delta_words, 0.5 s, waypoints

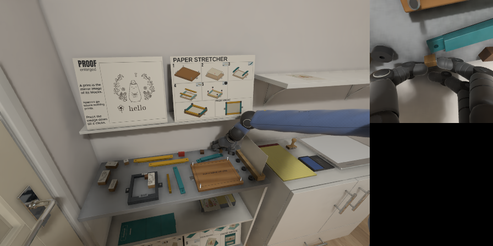R 235 625 798, -15 83 53, -99 -17 -2, 8, tips 0 -19 159, 15 19 160, -15 4 158. Base. Head -16 28. Camera 641, 0 47 88, 100 0 0

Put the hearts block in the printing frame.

R right 2 up 22 near 8 close 8t500506497i500493498m500499500 B500500500
